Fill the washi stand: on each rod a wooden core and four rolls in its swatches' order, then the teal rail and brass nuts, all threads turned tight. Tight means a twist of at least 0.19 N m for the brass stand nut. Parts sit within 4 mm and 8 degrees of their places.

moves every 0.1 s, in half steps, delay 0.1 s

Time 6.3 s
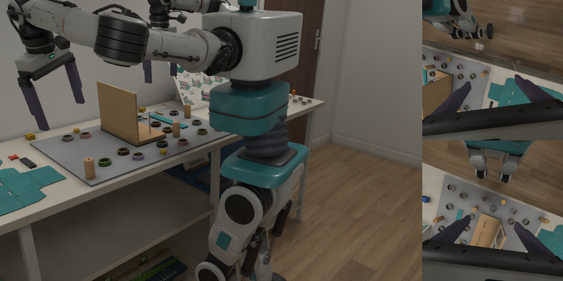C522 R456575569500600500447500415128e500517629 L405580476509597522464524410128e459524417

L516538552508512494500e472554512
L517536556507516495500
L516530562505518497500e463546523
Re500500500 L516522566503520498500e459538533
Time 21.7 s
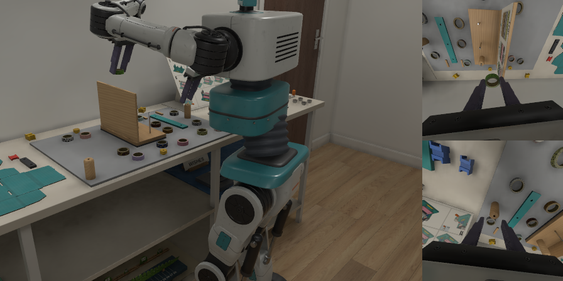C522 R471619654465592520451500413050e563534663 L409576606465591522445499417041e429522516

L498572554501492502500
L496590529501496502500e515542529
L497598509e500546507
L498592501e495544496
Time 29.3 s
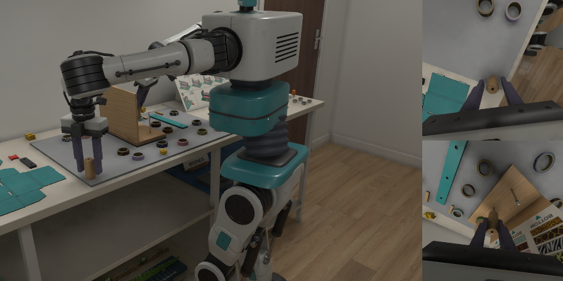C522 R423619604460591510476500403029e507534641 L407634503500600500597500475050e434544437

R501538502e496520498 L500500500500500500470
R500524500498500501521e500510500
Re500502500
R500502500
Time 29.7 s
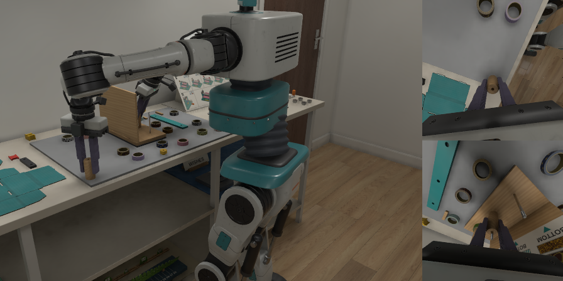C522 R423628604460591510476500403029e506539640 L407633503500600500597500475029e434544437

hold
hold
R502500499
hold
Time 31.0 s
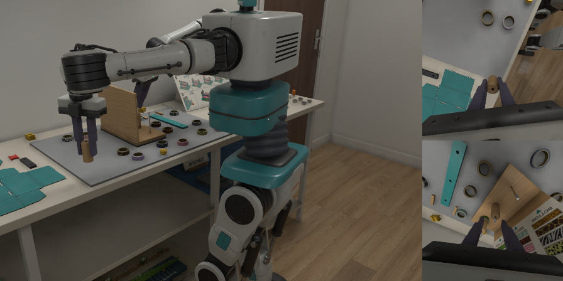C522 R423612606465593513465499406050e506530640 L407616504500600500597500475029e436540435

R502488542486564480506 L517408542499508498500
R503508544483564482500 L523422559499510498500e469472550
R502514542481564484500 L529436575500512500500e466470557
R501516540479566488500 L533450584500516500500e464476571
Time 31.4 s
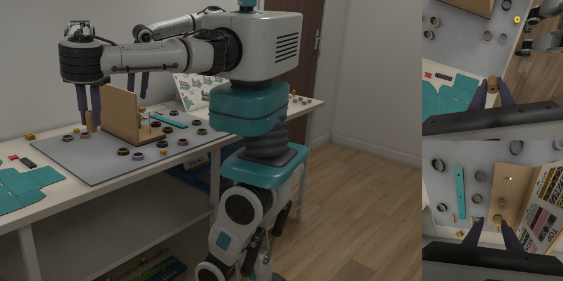C522 R424607615486598515426499433053e502529635 L411596513500600500595500469029e432535441

R500516539479566490500 L537462589500516500500e465480580
R498516540478564493500 L537468593502516499500e471476588
R494516538478564496500 L538468595502516499500
R493514539477564499500 L539468592502516499500
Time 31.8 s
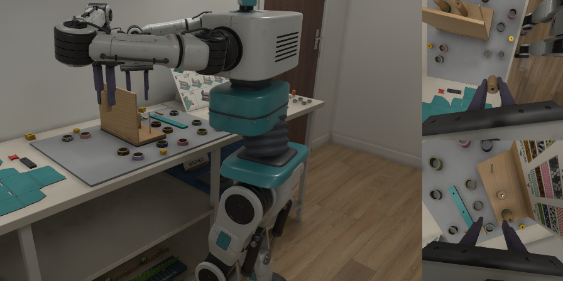C522 R424611624499600502403500478056e498535631 L418586532500600500591500458029e424530458

R493512539477564501500 L537470593500516500500
R491514540477564506500 L537470593500516500500
R489516541480566509500 L537468593503518501500
R487520541479566512500 L539468592503518501500
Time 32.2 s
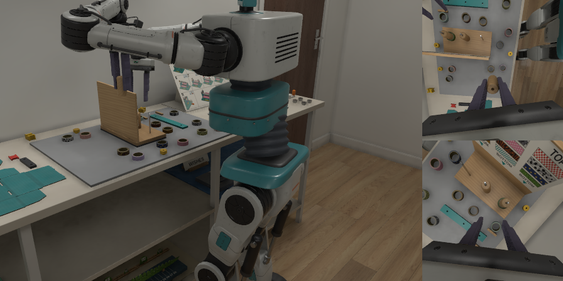C522 R422614632496599484404500527056e499541632 L426579553500600499585499447029e421525480

R486528536480560514500 L539470592501516502500e518472594
R490544531485544510500 L538480595500516500500
R494558519493528507500 L537494593502516499500
R496550508 L531528581503514501500
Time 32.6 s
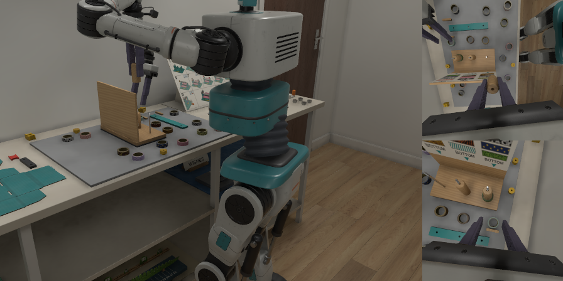C522 R419620640479595475425500566056e506546640 L435573574500600499577499436029e424520502

R498530501 L524560563503512501500
R500512500500500500500 L515586536
L505598514e495546506
L499596503e492542496
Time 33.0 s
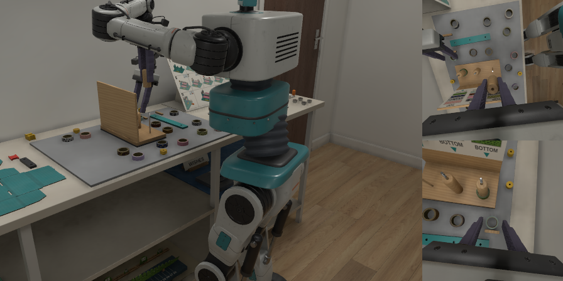C522 R419628641476594475429500570056e506551639 L440584589500600499571499430029e428526515

L499582498
R500500500 L499556498
L500532500
L502514499
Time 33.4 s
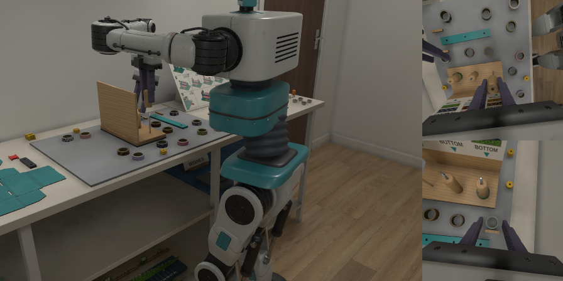C522 R419628641476594476429500570056e506551639 L440602589500600500572500430029e426534515

hold
hold
hold
R499508498 L502506499
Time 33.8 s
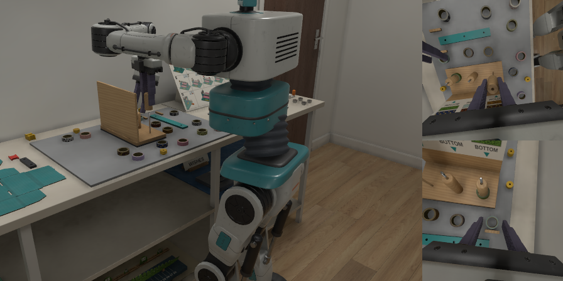C522 R419628641476594476429500570056e506551639 L440604589500600500571500430029e426535515

R499518498 L503516498498502501500
R499530498 L503520498
R499536498501500502500 L502522499
R500532500 L500534500
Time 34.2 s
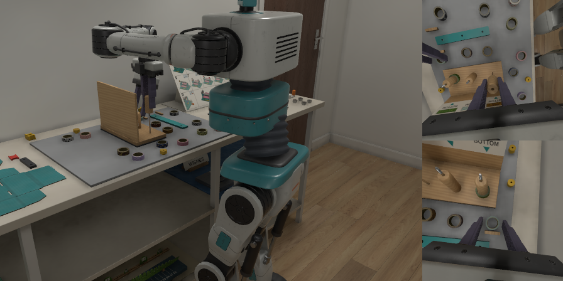C522 R419633641476594475429500570056e506553638 L441607588500600499571500429029e426536515

R500522500500500500482 L500548500
R500510500 L500554500
R500504500 L500556500
L500554500e502522499
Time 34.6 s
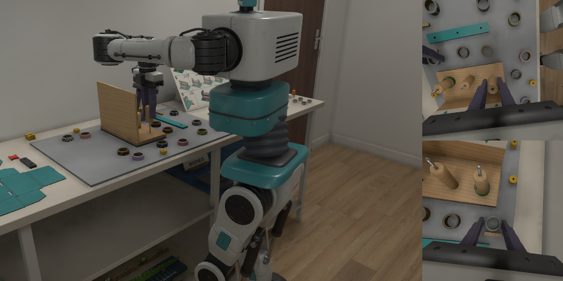C522 R419637641476594476429500570043e505556636 L441618588500600499571500429029e427542516

L500550500e503520501
L500536500e502514499
R500500500500500500496 L500524500500498500521
L500510500
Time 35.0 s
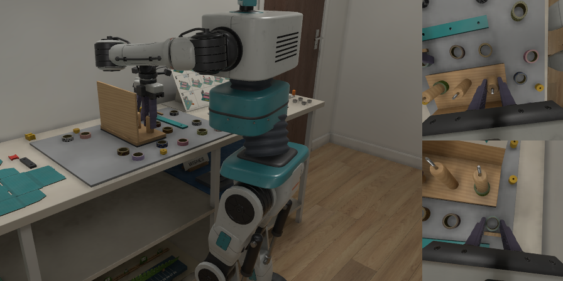C522 R419637641476594476429500570041e505555636 L441628588500600499571500430029e427546516

L500502500
hold
hold
L500500500
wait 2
R500488500 L500488500
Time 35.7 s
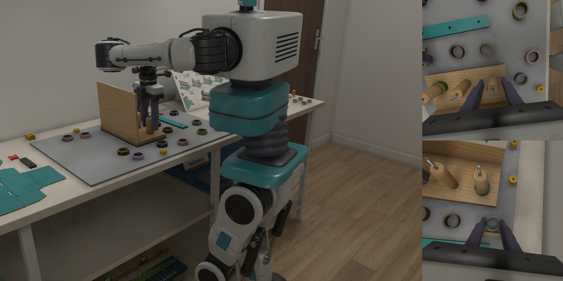C522 R419637641476594476429500570041e505555636 L441628588500600499571500430050e427547516

R499474496 L500470500
R503452483500494500500 L501442497500502500500
R505434468500486500500 L503424493498508504500
R508428448500478500500 L513424477491524511500
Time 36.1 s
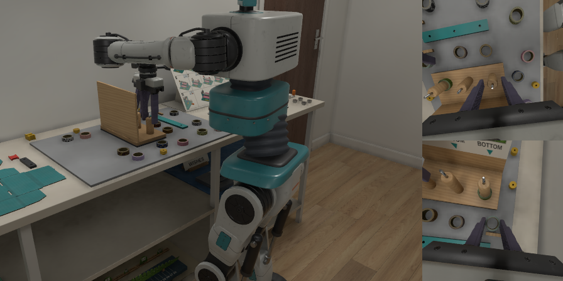C522 R419629638476594475427499568041e506552639 L441619588499600499570500429050e427544516

R510430430500472500500 L524436457486544519506
R512438419500468500500 L529458446484556526500e506452508
R512444414499466498500 L529476444484560530500e507454507
R513452413497466499500e488470493 L530486445487560531500
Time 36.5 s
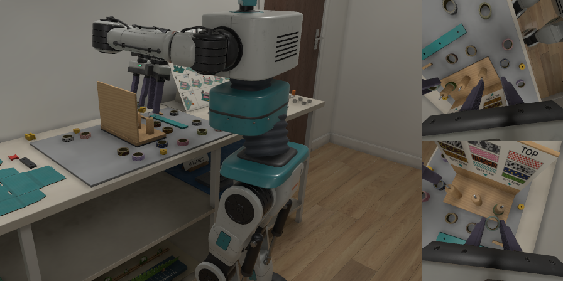C522 R422615623482594471413499550041e509544642 L446607579481598493541501409056e427533516

R514458415497466499500e486472490 L528500449490558531500
R512470426500470500500e485486486 L523536463494544523500e504488509
R508488441500478500500 L516574477497528514500e506528520
R503506469499488498500 L508590490497512507500
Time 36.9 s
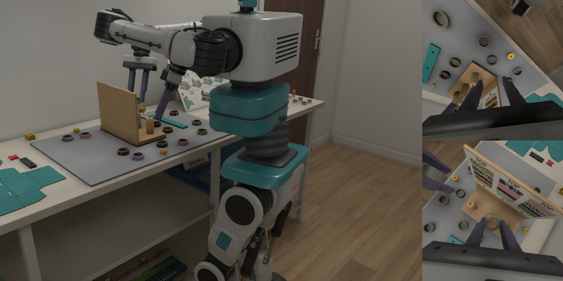C522 R425607605490594468404499528041e506539640 L452611569459591499504501400056e429527518

R500516490 L503582498
R500514500 L500556500500500500500
L500532500
L502514499
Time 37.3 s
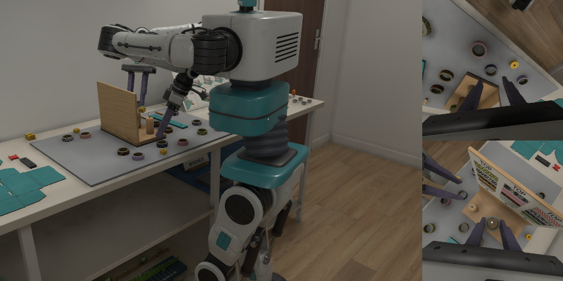C522 R425609603492594467403500525041e504540639 L452627568457590499500499400056e430538521

hold
hold
R501512497 L504508502
R502526496 L507516503
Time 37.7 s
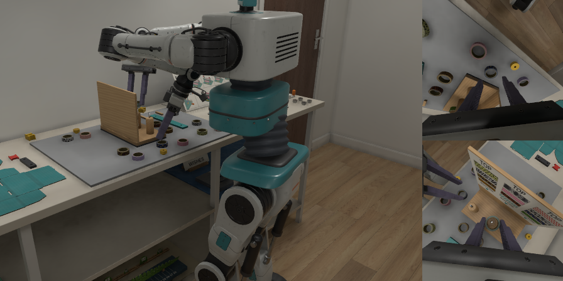C522 R425609603491594467403500525041e505540639 L453628568457591499501500400056e430539522

R501536497 L507530503
R500538500 L507538503502500499500e506516508
R500542500 L506532501e505512507
R500550500 L503520501500500500482
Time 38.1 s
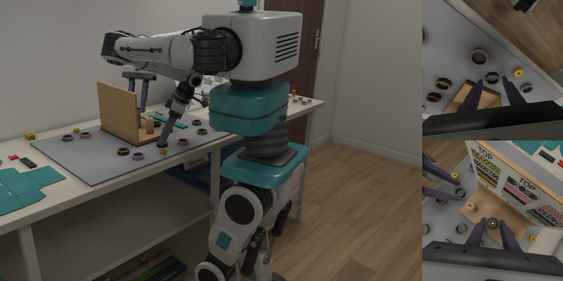C522 R425617602491594467403500525041e504543638 L454635569458591500500500400056e431543523

R500556500 L500512500
R500556500
R500546500
R500532500501500502515
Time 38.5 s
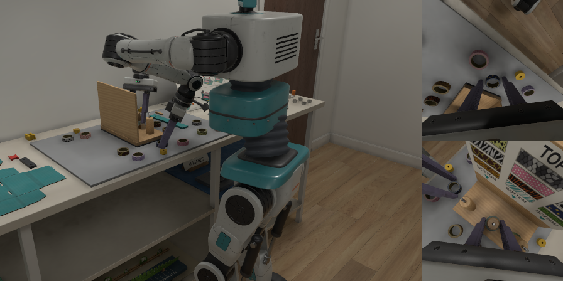C522 R425629602492594467403500525041e504550637 L454637569458591500501500400044e432544524

R500516500
hold
L500500500500500500495
hold
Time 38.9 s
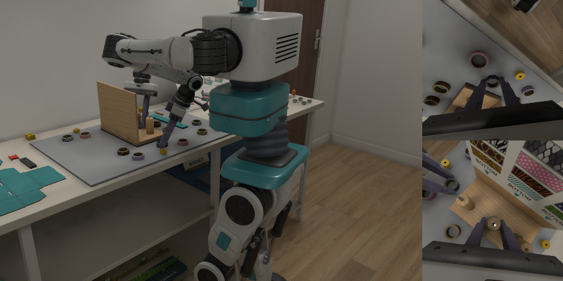C522 R425632602491594467403499525046e504552636 L454637569458591500501500400041e431544524

hold
R500500500
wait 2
R500486500
R501470502500502500500
R500444507500510500500
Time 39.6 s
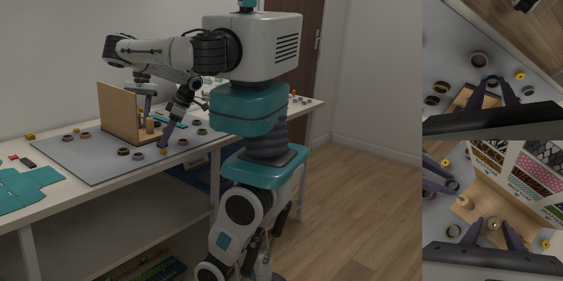C522 R425630602491594467403499525056e504550637 L454637569458591500501500400040e431544524

R502426513502522499500
R506424527503542498500
R510440539505560497500
R510462546504568495500
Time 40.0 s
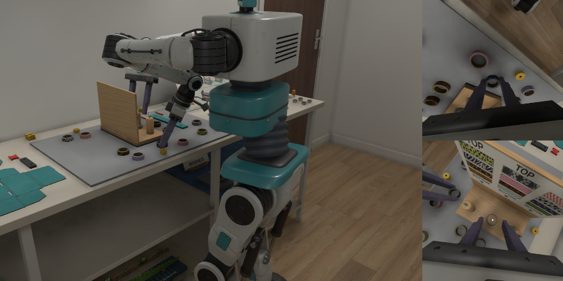C522 R426617606486595471409499542056e508543642 L454637569458591500501500400040e431544524

R510478546504570495500e526464521 L500498500
R513488547503572493500e523466516 L500488500
R513490547503572493500e520468511 L500472500
R513490547503570493500 L498446501
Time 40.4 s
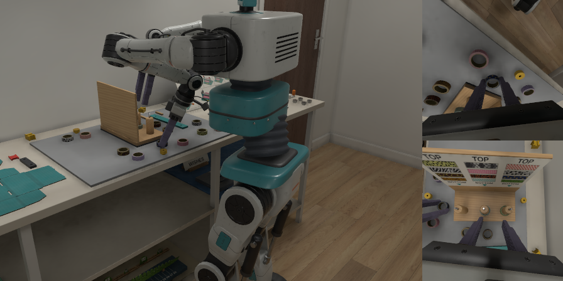C522 R428611616477596485444500583056e515535648 L454636569458591500501500400040e431543524

R514490546502570492500 L497422502
R517490546502570492500 L491410511500504500500
R517490546502570492500 L480408524500508500500
R516490545500572493500 L463420542498512501500e498446487
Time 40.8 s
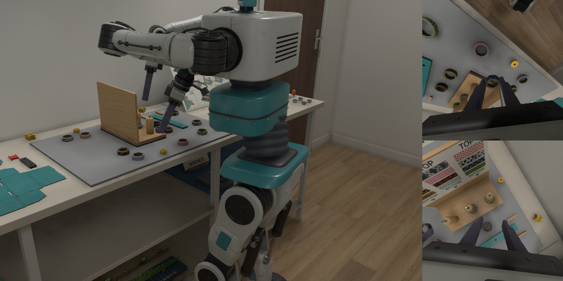C522 R431608627478598499495500600056e517529649 L453620570458591501499501400040e430535521

R516492545497572492500 L447438558498516501500
R516490545495570493500 L439460571500520500500
R517490542495570493500 L433478575502522499500
R518490541495570493500 L432488578501522502500
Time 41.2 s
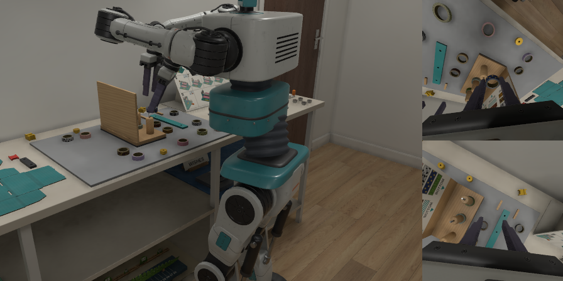C522 R435606637486599508548500588056e517527648 L443606582459591505487499401040e429526519

R518490541495570493500 L431494579501524502500e506502513
R518490541495570496500 L432498581503524501500e507504514
R517490542495570496500 L430498582503524501500
R515490540493570497500 L432500581501524502500
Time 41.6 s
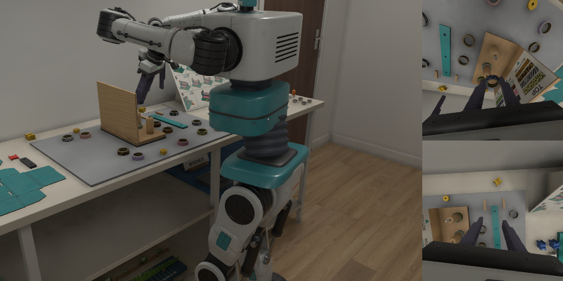C522 R438604646495599509586500550056e516526647 L427604599461591512470500404040e430527521

R515490540493570497500 L433502580501524502500
R517490539493570500500 L443510568501520502500
R514492539493570500500 L454518553504516502500
R513492537493566500500e503496501 L475524531504510502500
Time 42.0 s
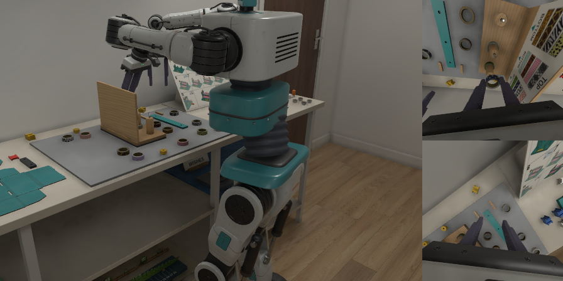C522 R442601656500600504600500491056e517526648 L411605616464591519454500411040e435534530

R511492531496558501500 L492524510501504502500
R509492523497542502500 L501514502
R505494514498524501500 L503506501
R502498506500512500500
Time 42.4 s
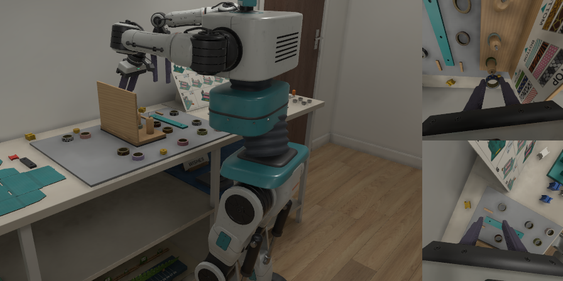C522 R444600662501600500590500456056e518525648 L409608619463591521451500413040e436536531

hold
R500500500
hold
hold
L504498495
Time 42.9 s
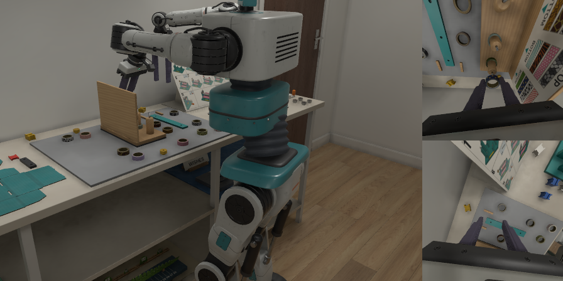C522 R445600663501600500587500451056e518525648 L409609619463591521451500413040e436536531

L508498490e493490490
L506498491e495488493
hold
hold
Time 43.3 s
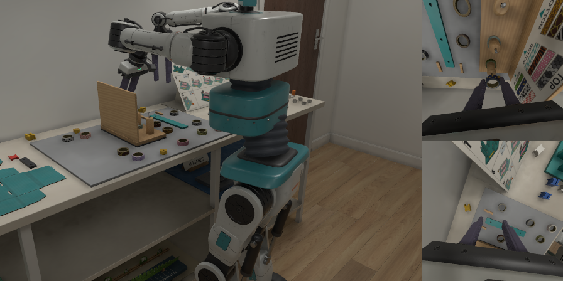C522 R444599663501600500587500451056e518525648 L410608617463591521451500413040e435535529

hold
L503510501
L504522499499500498500
L503530498
L502536499
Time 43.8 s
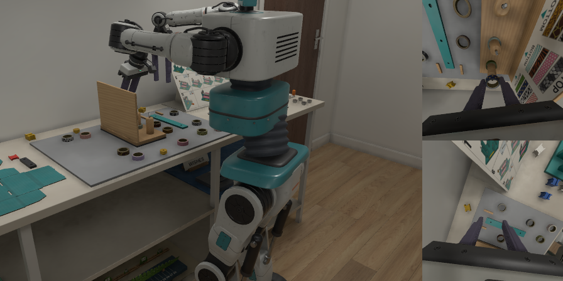C522 R444599663501600500587500451056e518525648 L411611617464591520451500413040e435536530

L500538500
L500538500
L499544498
L499550498
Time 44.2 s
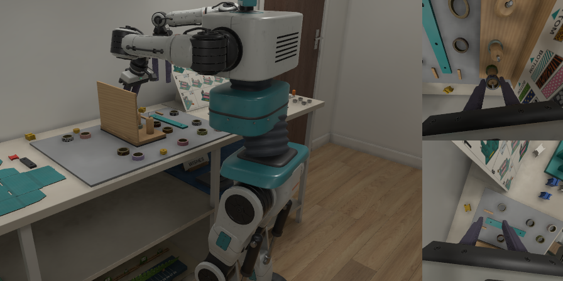C522 R444599663501600500587500451056e518525648 L411619617464591520451500413041e436541530

L501546497
L501540497499500498515
L501530497
hold
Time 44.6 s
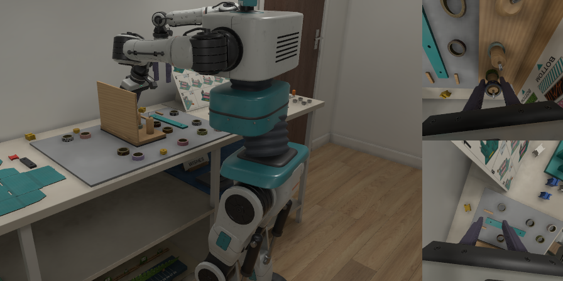C522 R445599663500600500587500451056e518525648 L411626618463590521451500413042e436545531

hold
hold
L503498501
hold
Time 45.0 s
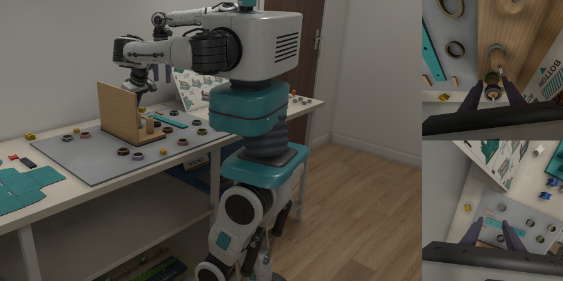C522 R444600663501600500587499451056e518525648 L410628617464591521451500413057e437546531

hold
hold
L500496500501500502500
L498492501502500506500
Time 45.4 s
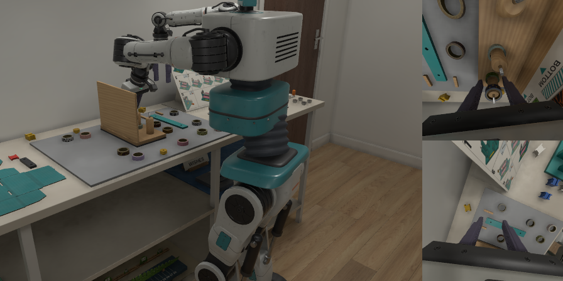C522 R444599663501600500587500451056e518525648 L411628617464591521451500413057e437546531

L498488501503500508500e497486499
L498486501505500507500e495480496
L498486501505500507500e494484492
L499488498506500508500
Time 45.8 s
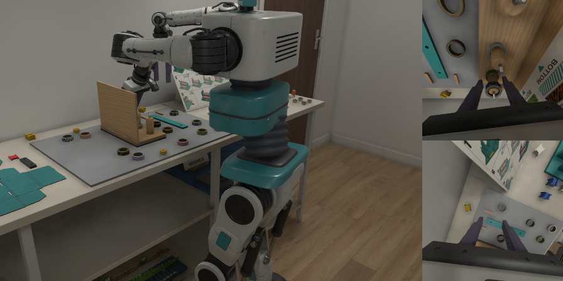C522 R444599663500600500587500451056e518525648 L411625618459588523451500413057e436543531

L498488501506500508500
L498488501503500508500
L500488500503500508500
L499488503505500507500
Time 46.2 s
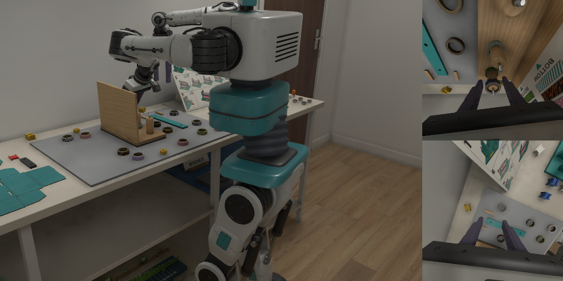C522 R444600663501600500587500451056e518525648 L410622618454585526451500413057e435541529

L498486501505500507500
L498486501506500508500
L498488501505500507500
L500492500502500506500
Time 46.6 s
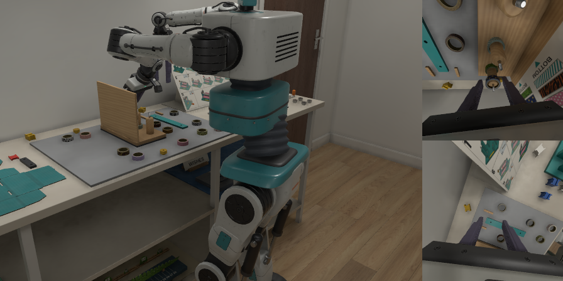C522 R444600663501600500587500451056e518525648 L410619618449581529451500413057e434540528

L499496498
L500498500501500502500
hold
L500500500500500500481
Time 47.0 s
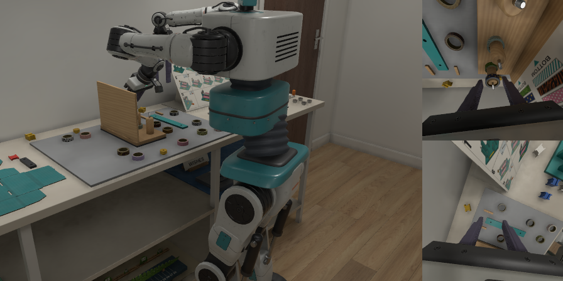C522 R444600663501600500587500451056e518525648 L410618618447579530451500413057e434539528

hold
hold
hold
hold
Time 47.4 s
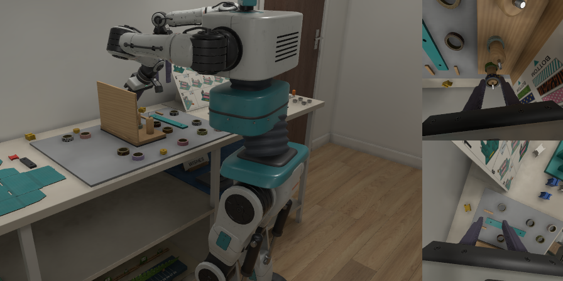C522 R444600663501600500587500451056e518525648 L410618618447579530451500413042e434539528

hold
L502492499499500498495
L503484498498500497500
L502478499495500493500
L498478501495500489500
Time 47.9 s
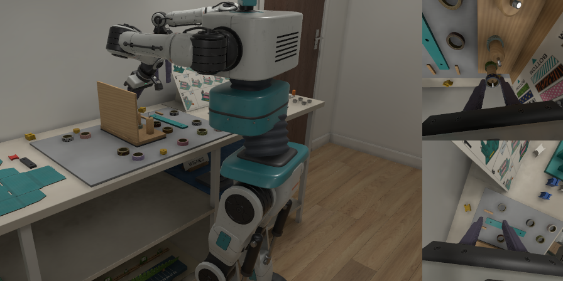C522 R444600663501600500587500451056e518525648 L410616618448581529451500413041e434538528

L497480502494500487500
L497482502492500488500
L498480504492500488500
L498480501494500487500
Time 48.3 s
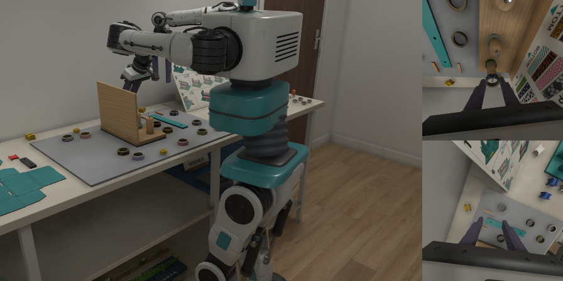C522 R444600663501600500587500451056e518525648 L410611618457587524451500413041e435536529

L498484501495500489500
L498488501494500492500
hold
L500498500
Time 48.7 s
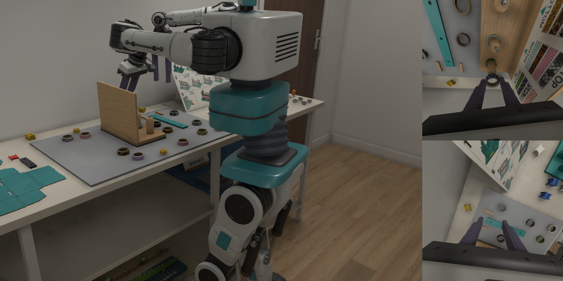C522 R444600663501600500587500451056e518525648 L410608618463591521451500413041e435536530

hold
hold
L498510501
L498522501
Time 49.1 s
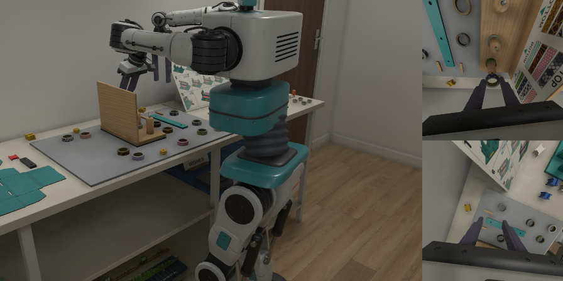C522 R444600663501600500587500451056e518525648 L410608618463591521451500413041e436535530

Re500502500 L498532501e502510503
L499536498
L500536500
L500538500
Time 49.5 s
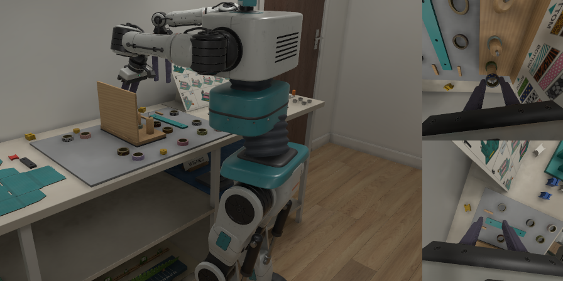C522 R444600663501600500587500451056e518526648 L409616618463591521451500413041e436538531

L500544500
L500548500
L500540500
L500524500501500497516
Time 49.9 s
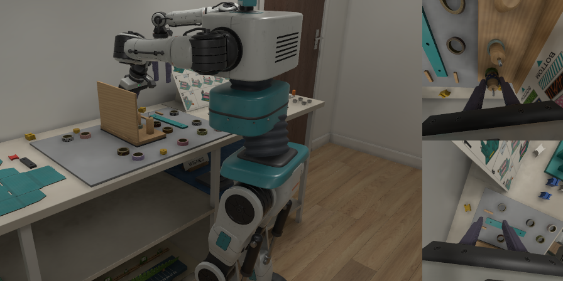C522 R444600663501600500587500451056e518525648 L409625618463591520451500413041e437544532

L500512500
L500504500500500500500
hold
hold
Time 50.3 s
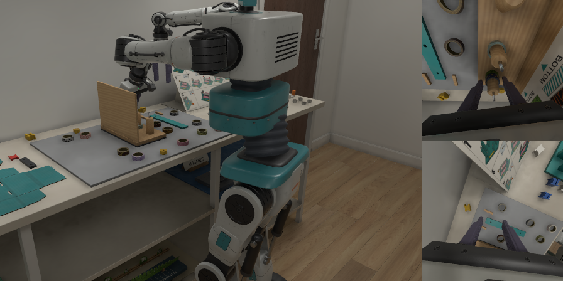C522 R444599663501600500587500451056e518525648 L409628618464591521451500413057e438546532

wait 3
L500488500
L500472500
L502448499500498500500e494464499
L508430497499494498500
